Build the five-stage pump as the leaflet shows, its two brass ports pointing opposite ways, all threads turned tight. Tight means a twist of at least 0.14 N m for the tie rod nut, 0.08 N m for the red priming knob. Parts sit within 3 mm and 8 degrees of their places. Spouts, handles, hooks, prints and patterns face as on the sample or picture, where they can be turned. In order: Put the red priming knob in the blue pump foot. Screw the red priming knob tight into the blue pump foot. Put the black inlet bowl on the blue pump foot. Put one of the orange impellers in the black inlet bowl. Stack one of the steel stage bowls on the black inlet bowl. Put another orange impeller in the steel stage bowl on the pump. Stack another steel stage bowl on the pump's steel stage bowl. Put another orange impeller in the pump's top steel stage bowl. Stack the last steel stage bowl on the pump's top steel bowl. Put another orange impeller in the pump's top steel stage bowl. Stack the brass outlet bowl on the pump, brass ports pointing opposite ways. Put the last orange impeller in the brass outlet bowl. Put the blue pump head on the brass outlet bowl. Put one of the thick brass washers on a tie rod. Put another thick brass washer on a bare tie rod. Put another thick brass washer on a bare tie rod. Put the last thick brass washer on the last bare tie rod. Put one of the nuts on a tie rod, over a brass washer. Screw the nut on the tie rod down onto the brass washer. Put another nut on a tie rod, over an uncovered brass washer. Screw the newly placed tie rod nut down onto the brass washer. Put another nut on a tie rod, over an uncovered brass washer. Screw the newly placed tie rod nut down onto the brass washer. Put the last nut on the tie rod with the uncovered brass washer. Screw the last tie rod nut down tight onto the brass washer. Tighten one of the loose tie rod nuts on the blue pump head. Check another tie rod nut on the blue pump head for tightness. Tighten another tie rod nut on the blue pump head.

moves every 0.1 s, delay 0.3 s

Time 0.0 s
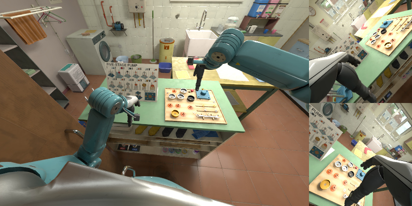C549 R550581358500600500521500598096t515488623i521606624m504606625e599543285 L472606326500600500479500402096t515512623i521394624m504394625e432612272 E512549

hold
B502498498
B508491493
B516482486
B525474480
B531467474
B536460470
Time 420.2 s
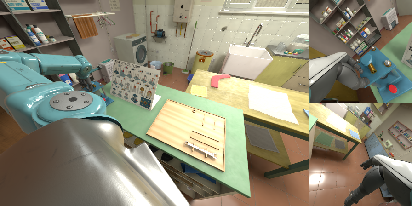C545 R631582192500600500592500539096t515488623i521606624m504606625e573541120 L385608394501600500588499452013t519474625i515435626m507456574e394533314 E553545

L502500500
L511500495t501497500
L520500493
L521500502t502500500
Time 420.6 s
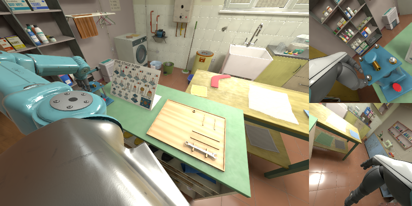C545 R631581192500600500592500539096t515488623i521606624m504606625e573541119 L383608392500600500588500452011t513472624i515435626m507456574e394532313 E553545

L514500515t501502500
L499500519
L485500514i501505499
L480500498e496503493
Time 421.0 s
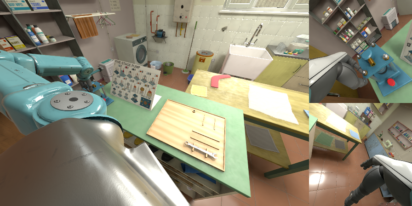C545 R631581193500600500592500539096t515488623i521606624m504606625e573541120 L389608391500600500588500453009t514469624i515433626m507456574e394532313 E553545

L486500486
L499500488i500499500
L509500496t497496499
L511500502t499497500
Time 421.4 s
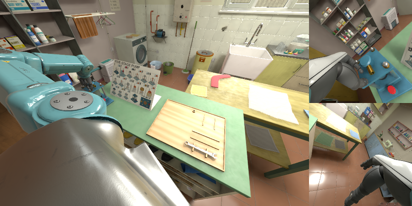C545 R631582192500600500592500539096t515488623i521606624m504606625e573541119 L386608395501600500588499452011t516473624i515436625m507456574e395533316 E553545

L506500502t500499500
hold
hold
hold
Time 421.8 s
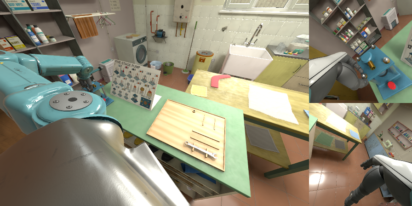C545 R631581192500600500592500539096t515488623i521606624m504606625e573541119 L388608393500600500588500452011t515471624i515435625m507456574e394533314 E553545

hold
L500493500
L500487500
L500485499
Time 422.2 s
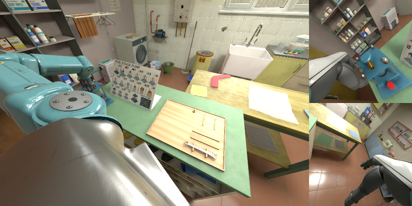C545 R631581193500600500592500539096t515488623i521606624m504606625e573541120 L388608393500600500588500452010t515471624i515435625m507456574e395533314 E553545

L500487499
L500492500
L500497501
hold
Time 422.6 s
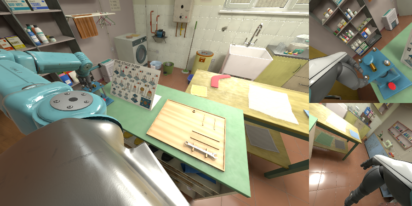C545 R631582193500600500592500539096t515488623i521606624m504606625e573541120 L388603393500600500588500452010t515471624i515435625m507456574e394532313 E553545

L500500500
hold
Lt500505501i499494501
Lt500517502i499481502
Lt500531501i499468500
Lt500535498i500467497
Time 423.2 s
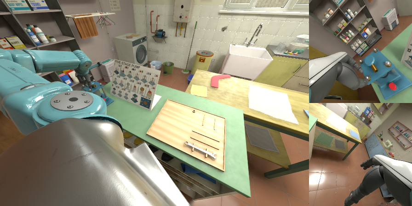C545 R631582193500600500592500539096t515488623i521606624m504606625e573541120 L388602393500600500588500452010t515471624i515435625m507456574e394531313 E553545

Lt500527496i501477496
Lt500515497
hold
hold
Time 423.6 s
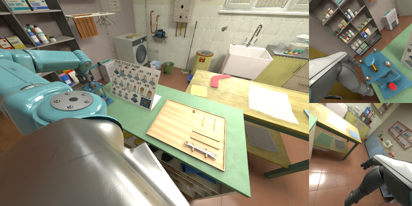C545 R631581193500600500592500539096t515488623i521606624m504606625e573541120 L388602393500600500588500452058t515502625i514401625m507456574e394531313 E553545

hold
L500491500500499500500t501492502i500509502
L500483500500497500500t501488502i500515502
L500489499500492500500t500488501i500517496
L499500499500486500500t500490499i500513492
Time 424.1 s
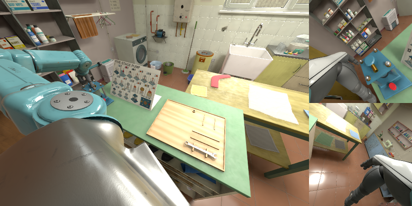C545 R631581193500600500592500539096t515488623i521606624m504606625e573541120 L388602393500600500588500452072t515513623i515395624m507456574e394531313 E553545

L499507500500483500500t500491494i500511485
L499508500499482501500t500489488i501511486
L500507499499482501500t500488483i501510490
L500507499500483500500t500490486i501510496
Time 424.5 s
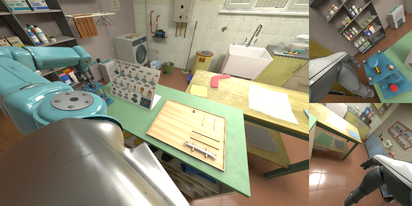C545 R631582193500600500592500539096t515488623i521606624m504606625e573541120 L388598393500600500593500463049t515499625i515414621m507456574e395531314 E553545

L500511500500489500500t501489492i501510499
L500514500500494500500t501489497i500505500
L500510500t502489499i501505500
Lt500501500i500501500
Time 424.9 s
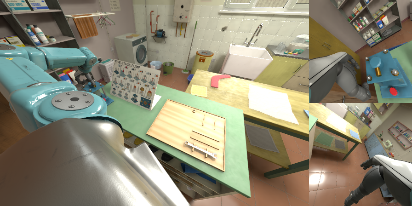C545 R631582193500600500592500539096t515488623i521606624m504606625e573541120 L388601393500600500599500488028t516485609i516427608m507456574e398533320 E553545

L500501500t500502500i501503499m500500498
Lt499502500i500501500m499500500
Lt500497500
Lt501496500m500500501
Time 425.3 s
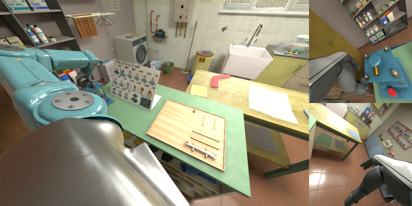C545 R631581193500600500592500539096t515488623i521606624m504606625e573541120 L388605393500600500600500493014t517474606i517434608m507456574e399534322 E553545

Lt501496500
Lt500499500i500502500
Lt500498499i501504499m500500498
Lt500501500i500501500m500500501
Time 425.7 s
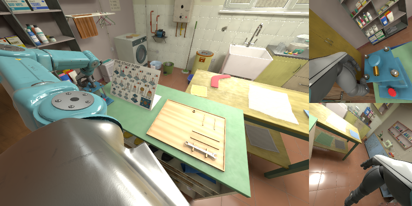C545 R631581193500600500592500539096t515488623i521606624m504606625e573541120 L388605393500600500600500493014t517475606i518434608m506457574e399534322 E553545

Lt500498499i500502499m500500499
Lt500499501i499498501m500500501
hold
hold
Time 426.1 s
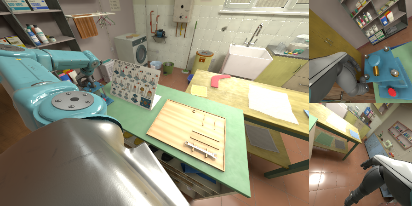C545 R631581193500600500592500539096t515488623i521606624m504606625e573541120 L388605393500600500600500493010t517472606i518437607m506457573e399534322 E553545

hold
L500507500
L499514499
L499517499
L500514500
L500508500
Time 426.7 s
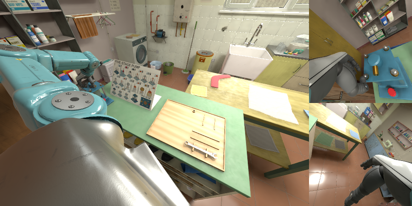C545 R631582193500600500592500539096t515488623i521606624m504606625e573541120 L388607393500600500600500493011t517471607i517435608m506457574e399534323 E553545

L500503500
hold
hold
hold
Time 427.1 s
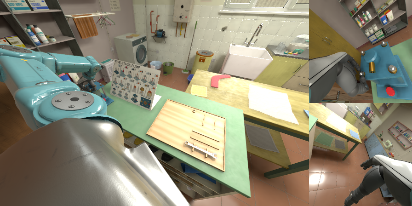C545 R631581193500600500592500539096t515488623i521606624m504606625e573541120 L387612392500600500600500493011t517471607i517435608m506457574e400535324 E553545

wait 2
Lt501495500i501505500
hold
Li501505500
Li501505500
Lt499499500i500505500
Lt500498499i500500499
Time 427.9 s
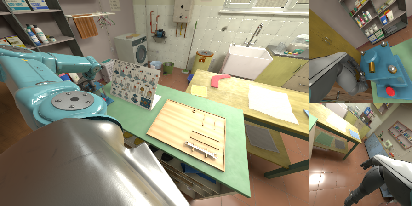C545 R631582193500600500592500539096t515488623i521606624m504606625e573541120 L387612392500600500600500493005t518468607i518439608m506457574e400535324 E553545

Lt500501499i500501499
Lt501491494i502511493m500500499
Lt502480487i504521485m500500497
Lt504473481i507527479
Lm500500497
Lt504472480i506527478m500500497
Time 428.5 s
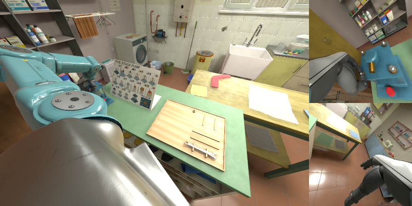C545 R631582193500600500592500539096t515488623i521606624m504606625e573541120 L387612392500600500600500493002t518466606i518442608m506457574e400535324 E553545

Lt504472479i507527477m500500497
Lm500500497
Lm500500497
hold
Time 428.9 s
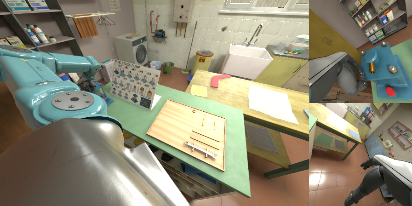C545 R631582193500600500592500539096t515488623i521606624m504606625e573541120 L387612392500600500600500493001t518465606i518442608m507456570e400535324 E553545

Lm500500497
hold
hold
L500501500500505500500i507528476m500499498
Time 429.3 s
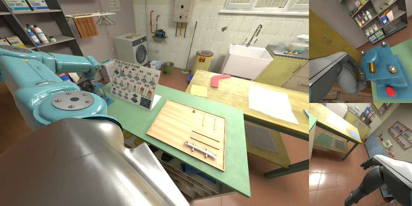C545 R631582193500600500592500539096t515488623i521606624m504606625e573541120 L387612392500600500600500493001t518465607i518442609m507456566e400535324 E553545

L500501500500510500500e494501491
L500501500500513500500
L500501500500513500500
L500501500500513500500
L500501500500513500500
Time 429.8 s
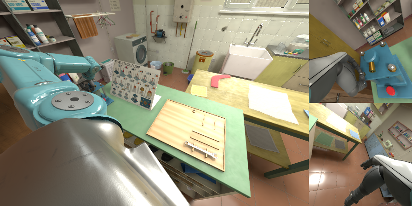C545 R631582193500600500592500539096t515488623i521606624m504606625e573541120 L387612392500600500599500486001t518465607i518442609m507456563e399535323 E553545

L500501500500513500500
L500501500500513500500
L500501500500513500500
L500501500500512500500
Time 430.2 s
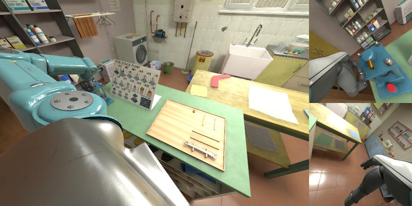C545 R631581193500600500592500539096t515488623i521606624m504606625e573541120 L387612392500600500595500468001t518465607i518442609m507455563e397534318 E553545

L500501500500513500500
L500501500500513500500
L500501500500513500500
L500501500500512500500
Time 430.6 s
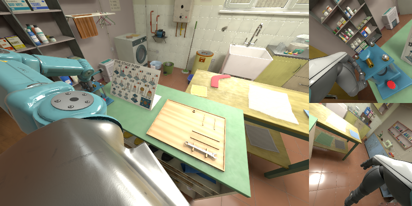C545 R631581193500600500592500539096t515488623i521606624m504606625e573541120 L387612393500600500587500451001t518465607i518442609m507455563e395532315 E553545

L500501500500508500500
hold
hold
hold
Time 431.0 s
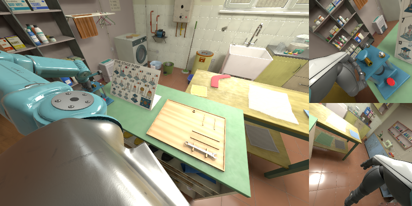C545 R631581193500600500592500539096t515488623i521606624m504606625e573541120 L387612393500600500577500436001t518465607i518442609m507455563e394531312 E553545

hold
Lt502485491i504517490
Lt500499500i500501500
Lt500501500i500499500
Lt500502500i500498500
Lt500503500i500497500
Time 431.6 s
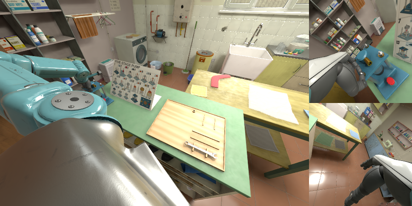C545 R631581193500600500592500539096t515488623i521606624m504606625e573541120 L387612393500600500575500434001t518465607i518442609m507455563e393531311 E553545

Lt500504500i500497500
Lt500505500i499494499m500501504
Li499496499m500501507
Lm500502507
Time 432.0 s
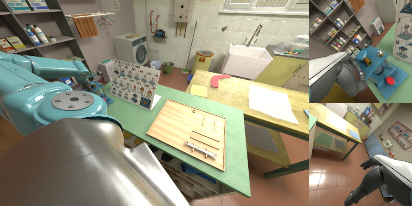C545 R631581192500600500592500539096t515488623i521606624m504606625e573541120 L387612392500600500575500434005t518467607i518439609m507455563e393531311 E553545

Lm500500506
Li500501500m500500505
hold
Lt499500500
